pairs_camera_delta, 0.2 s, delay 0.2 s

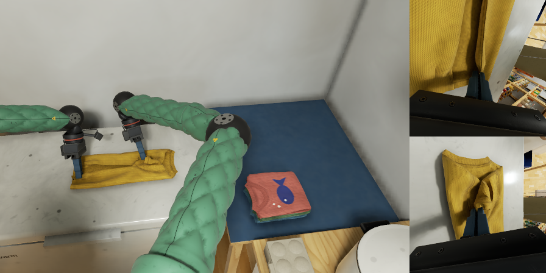R -234 74 1178, 26 94 24, 24 17 -96, 3. L -455 138 1122, 7 98 19, 13 18 -98, 2. Camera 945, 3 -69 -73

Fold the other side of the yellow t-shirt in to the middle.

R: position x=+1 y=-1 z=+0 rotation rx=+0.3 ry=-0.3 rz=+0.3 grip=+17 | L: position x=+0 y=-2 z=+0 rotation rx=-0.1 ry=+0.4 rz=+0.3 grip=+18
